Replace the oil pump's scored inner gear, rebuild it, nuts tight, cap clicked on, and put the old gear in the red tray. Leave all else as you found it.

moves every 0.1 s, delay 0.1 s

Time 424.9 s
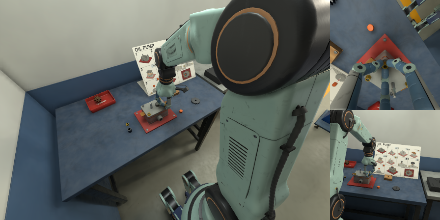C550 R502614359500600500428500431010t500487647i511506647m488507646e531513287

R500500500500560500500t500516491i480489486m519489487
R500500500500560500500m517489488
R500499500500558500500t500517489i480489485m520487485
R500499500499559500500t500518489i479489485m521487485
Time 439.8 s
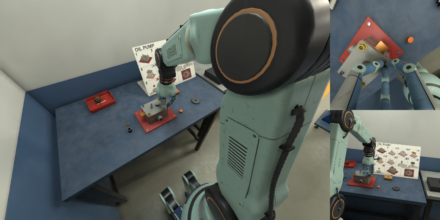C550 R502614359500600500573500431008t500488646i511505646m490507646e531513287

R500492500500475500500t500499500i501500500m499501500
R501492500500453500500t500496500i503501500m497502500
R500493500501443500500t500493501i507504501m493504501
R500492500501441500500t500495501
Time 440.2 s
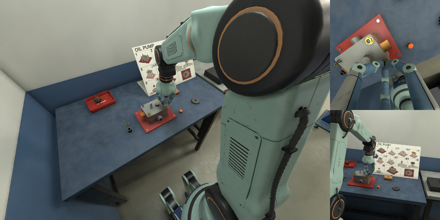C550 R502612359500600500593500463009t500487646i511505646m490506646e531513286

R500494500500441500500i503503500
R500498500500441500500m498501500
R500505500500440500500t500499500
R500510500500441500500
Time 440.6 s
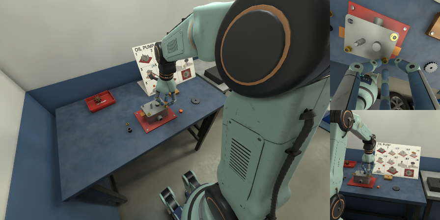C550 R502609359500600500587500549020t500482647i516509646m485509646e532512285

R500512500501442500500
R500511500501445500500
R500506500500466500500
R500501500500488500500
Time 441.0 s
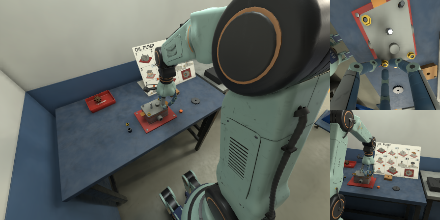C550 R502614359500600500519500598021t500482647i516509646m484509646e531513287

hold
R500500500
R500500500500501500500t500505500i496498500m504498500
R500500500500502500500
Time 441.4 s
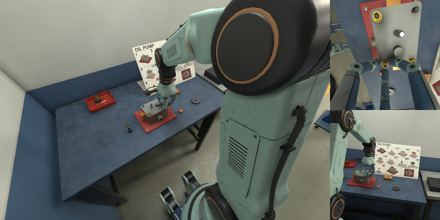C550 R502614359500600500508500600021t500482647i516509646m484509646e531513287

R500500500500505500500t500505500i496498500m504497500
R500500500500513500500t500501500i499500500m501499500
R500500500500522500500t500508496i491495495m509494495
R500500500499536500500t500515492i482490489m517490489
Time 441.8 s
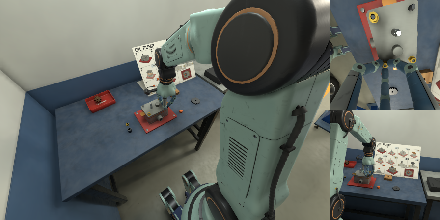C550 R502614359500600500518500598012t500486647i513507647m488507647e531513287

R500500501499548500500t500513493i484491490m515491490
R500500501500553500500t500514492i483490489m516490489
R500500500500554500500t500516491i481489488m518490488
R500502500500554500500
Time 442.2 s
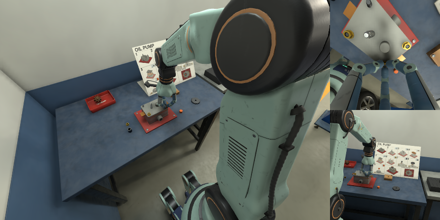C550 R502614359500600500574500567004t500489646i508504644m492505644e531513287

R500503500499555500500i483491488m517491488
R500503500499555500500t500512493i482490487m518490487
R500503500499555500500t500513492i481490486m519490486
R500503500500555500500i480490485m520488485
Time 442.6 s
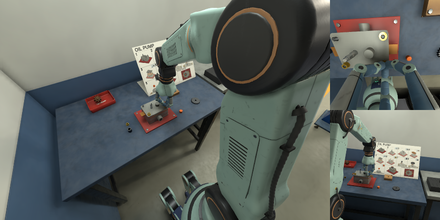C549 R502613359500600500600500491001t500493644i508503644m492505644e531513287

R500503500500551500500t500515491i478490484
R500504500499531500500
R500504500499512500500t500513492i478492485m517485485
Ri479493486m517484486
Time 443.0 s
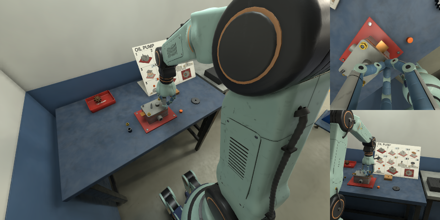C549 R502613359499600500572501431003t500493643i510501644m495509644e531513287

Rm516484486
R500503500t500512493i480492487m517486487
R500501500t500507496i486496491m511490491
R500499500500496499500t500497500i497502498m500496498
R500496500500479499500t500489503i505507502m491501502
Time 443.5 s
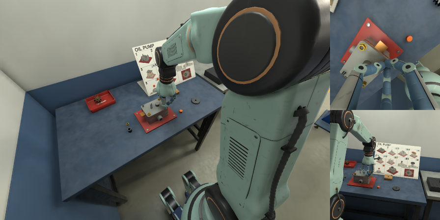C550 R502613359500600500571500429002t500493644i510501644m495509644e531513287

R500494501500462500500t500489503i507508503m490502503
R500495500500454500500i507506503m490502503
R500497500500452500500m495500501
R500500500500451500500
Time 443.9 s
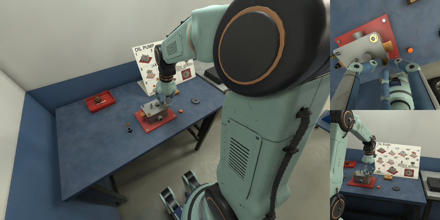C550 R502611359500600500598500478020t500482646i515509646m484509647e531513286

R500504500500452500500
R500507500500452500500
R500509500500456501500
R500506500500472501500
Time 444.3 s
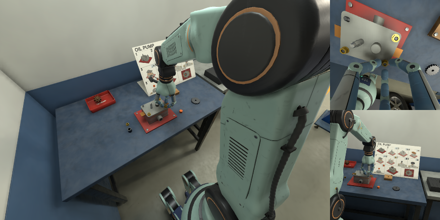C550 R502613359500600500591500540021t500482646i516510647m484509647e531513287

hold
hold
R500500500
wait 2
R500500500501476500500t500505500i496497500m504498500
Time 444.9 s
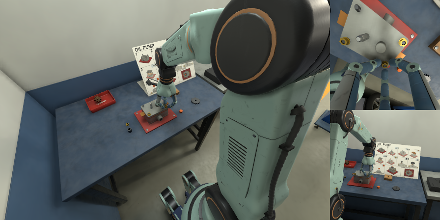C550 R502614359500600500579500561022t500482646i516510647m484509647e531513287

R500500500501457500500
R500500500500477500500t500505500i495497500m505498500
R500500500500507500500t500501499i498499499m502499499
R500500500500525500500t500508496i490494494m510494494
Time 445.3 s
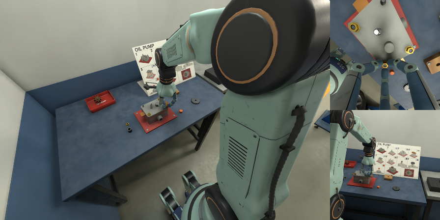C550 R502614359500600500552500585013t500486647i513507647m487507647e531513287

R500500500500533500500t500515492i481490488m518490488
R500500500500536500500t500518490i477488484m521487485
R500500500500533500500t500518490i476489484m520486485
R500502500499520500500m519487485
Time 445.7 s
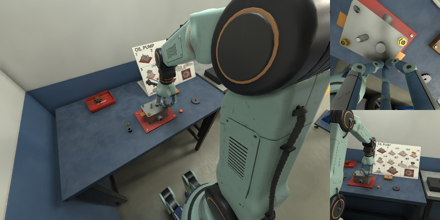C550 R502614359500600501584500554002t500493643i509502644m493507644e531513287

R500503500499507500500t500514492i477491484m519486485
Rt500514491i476491483m520485484
Rt500515490i475490482m521484483
hold
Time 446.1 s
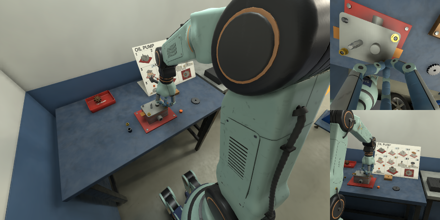C549 R502613359500600500593500538003t500493643i510501644m494507644e531513287

Rt500509494i482493488m514488489
R500502500t500498500i495501498m501496498
Rt500490503i505507502m492501502
Rt500489504i507508503m490502503
Rt500488504i508509503m489503503
Rt500494502i504504502m494502502
R500498500t500499500i501501500m499501500
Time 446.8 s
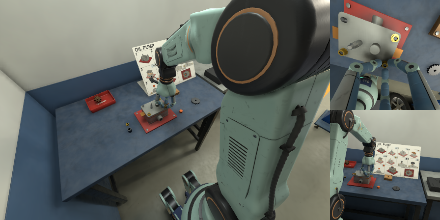C550 R502614359500600500593500538020t500481647i515508646m485508646e531513287

R500495500t500502500
R500491500
R500488500
R500488500
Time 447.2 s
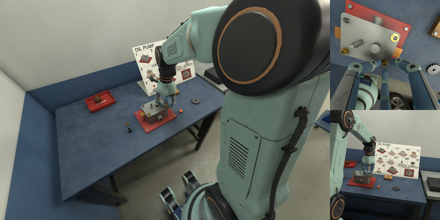C550 R502612359500600500592500538022t500481647i516509646m484509646e531513286

R500489500t500500499
hold
R500498500
hold
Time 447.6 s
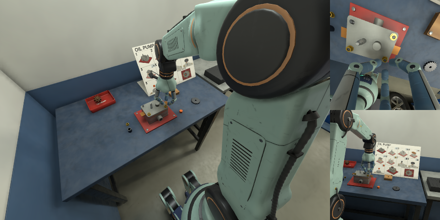C550 R502607359500600500592500538022t500482646i516509646m484509646e532512285

hold
hold
R496495499500485500500
R490490497500469500500
R482485495501458500500
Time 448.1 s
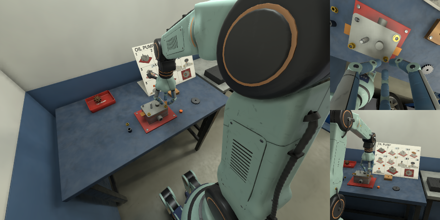C550 R501606358500600500586500552022t500481646i516509646m484509646e532512285

R475482493501452500500
R465485489500450500500
R458492487500451500500
R455498487500450500500
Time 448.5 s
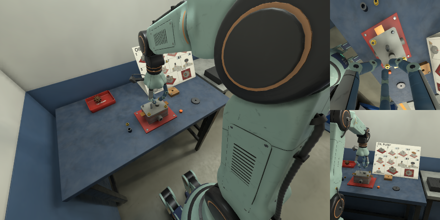C550 R488599355500600500530499595022t500481646i516509646m484509646e531512283

R456504487500450500500
R456512486500450501500
R458518487500450501500
R463525488499450501500
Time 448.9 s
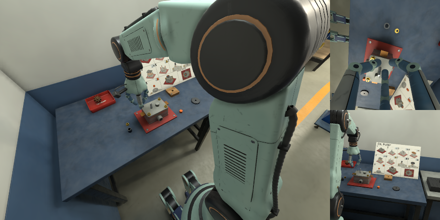C550 R469602349500600501457500590022t500481646i516509646m484509646e525514286

R467531490500450501500
R472536492500451501500
R476538492500450501500
R481532494500450501500
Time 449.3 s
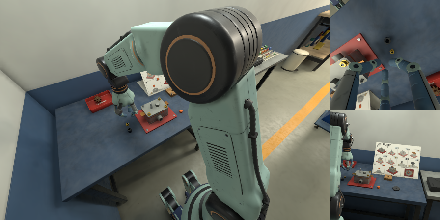C550 R455617345500600500407500536022t500481646i516509646m484509646e516519291

R487523496501452501500
R492515498501461501500
R496509498500472500500
R498504499500485500500
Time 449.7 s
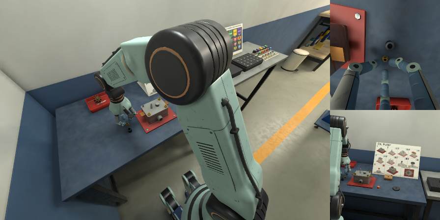C550 R450626343500600500404500472022t500481646i516509646m484509646e510523294

hold
R500500500
hold
R500500500500500500500
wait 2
R500504501500501500500
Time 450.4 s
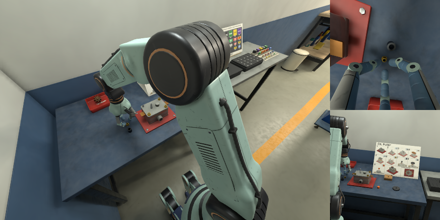C550 R450626343500600500407500464022t500481646i516509646m484509646e509524295

R501508502500502500500
R501511502500502500500
R500513500
R500513500
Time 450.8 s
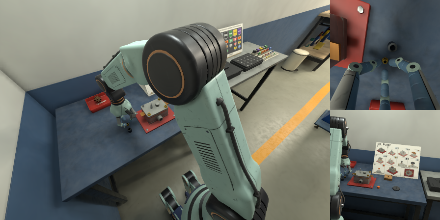C550 R450629344500600500406500466022t500481646i516509646m484509646e508525296

R500510500
R500506500
R500503500
hold
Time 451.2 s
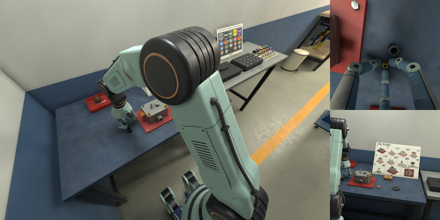C550 R450634344500600500406500466021t500482646i516509646m484509646e507526297

hold
Rt500499501
Rm499500501
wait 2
Rt500504500i496498500m504498500
Rt500505500
Rt500505500i496498500m505497500
Rt500505500i496498500m504497500
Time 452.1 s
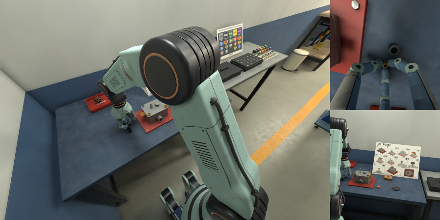C550 R450634344500600500406500466014t500486646i513508646m487508647e507526297

R500502499t500505500i496498500m504497500
Rt500501499i499499499m502499499
Rt500503498i495497497m506497497
Rt500506496i491495494m510495494
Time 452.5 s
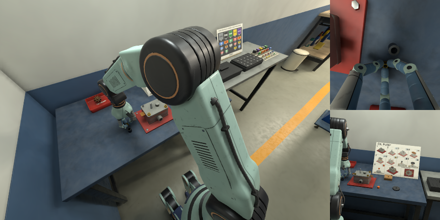C550 R450634344500600500406500466010t500488647i512507647m489506647e507526297

Ri491495495m509495495
R500500500
R500497500
R500493500
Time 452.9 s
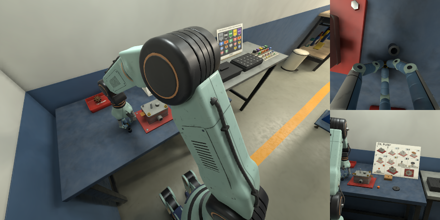C550 R450634343500600500406500466009t500488646i511506646m490506646e507526297

R501489500500498500500
R504484503500490500500
R508479506500480499500
R512471509499473499500
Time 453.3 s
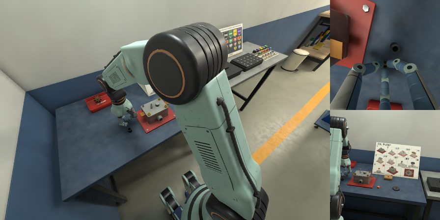C550 R451628344500600500410500457009t500488646i511506646m490506646e509524296

R515465511499469499500
R518463513499467498500
R521466515499467498500
R525474518499467499500
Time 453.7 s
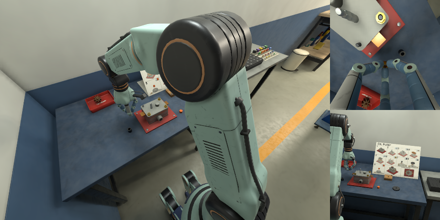C550 R458613349502600499439501421009t500488646i511506646m490506646e514521294

R529484520499467499500
R525494518499466498500
R518503514499467498500
R511506509499474499500
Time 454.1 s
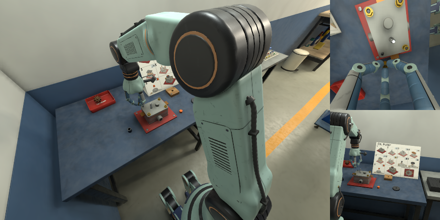C550 R469607357505600499485499401009t500488646i511506646m490506646e519519294

R508505505499482499500
R504502502500491499500
hold
hold
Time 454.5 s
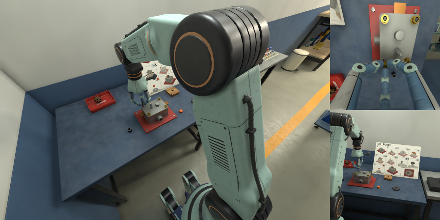C550 R472609359506600499508498400009t500488646i511506646m490506646e519520295

hold
hold
R499504500500500501500
R499507500
R500508500
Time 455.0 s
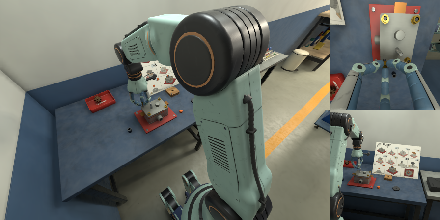C550 R472610359506600499508498400009t500488646i511506646m490506646e519520295

R500508500
R500506500
R500504500
Ri492496496m506495496
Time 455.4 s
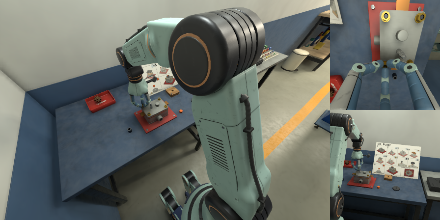C550 R472613359505600499508498400009t500488646i511506646m490506646e518520296

hold
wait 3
R500501500500501500500t500508496i490496495m508495496
R500501499500507499500i490495495
R501501499501526499500
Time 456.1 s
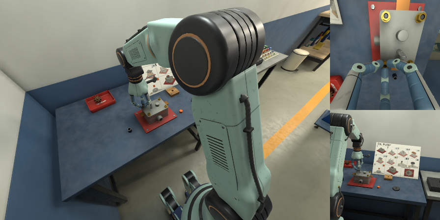C550 R472613359505600499507499400009t500488646i511506646m490506645e518520296

R500501499502545499500m508494495
R500501499503554499500i490496495
R500501500503556499500
R500501499502556499500
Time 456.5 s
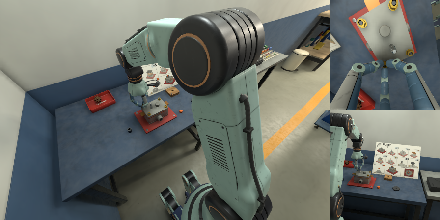C550 R472613359506600499462501408008t500487646i511505646m490505646e518520296

R500501499502556499500
R500501499503556499500
R500501499503555499500
R500501499503556499500
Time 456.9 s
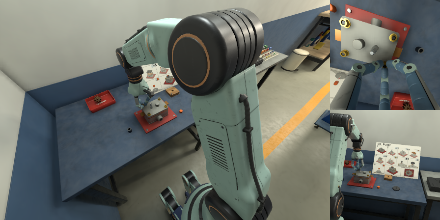C550 R472613359506600499403506477008t500487646i510506646m489505646e518520296

R500501499503556499500t500509496i492495496m510495495
R500501499503556500500
R500501499502555500500
R500501499502556499500
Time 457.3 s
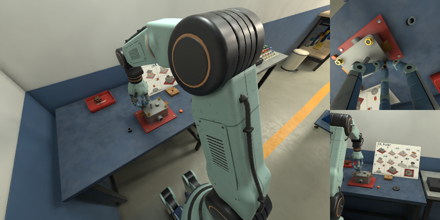C550 R472613359506600499418505557008t500488646i510506646m489506646e518520296

R500501500503555499500
R500501499503555499500
R500501499503555499500
R500501500503556499500t500507497i491494495m509492495
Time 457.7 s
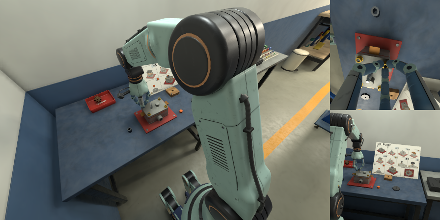C550 R472613359506600499487502599008t500489646i511506646m490507646e518520296

R500501500503556499500
R500501500503556500500
R500501499503555500500
R500501499503555499500
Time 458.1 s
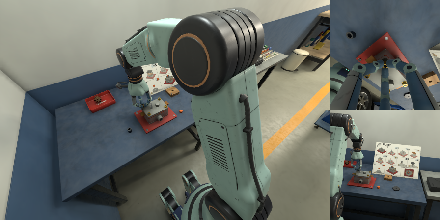C550 R472613359506600499565497576008t500488646i511506646m490506646e518520296

R500501500502555499500
R500501500502555499500
R500501500503556499500
R500501500503555499500
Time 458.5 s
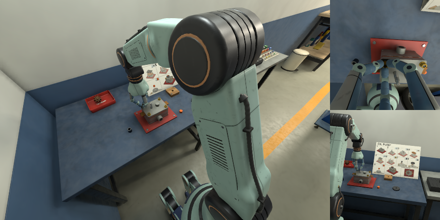C550 R472613359506600499599495513008t500488646i511506646m490506646e518520296

R500501500503552499500
R500501500502533499500
hold
hold
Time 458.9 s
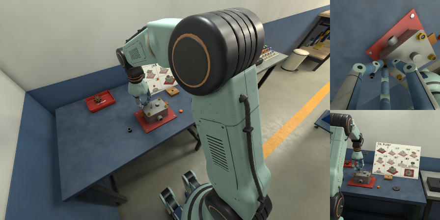C550 R472613359506600499578495438008t500488646i511506646m490506646e518520296

R500501500500500500500
hold
R500501500499495500500t500506497i492497496m506495496
R500498500498474500500t500502499i497499499m502498499
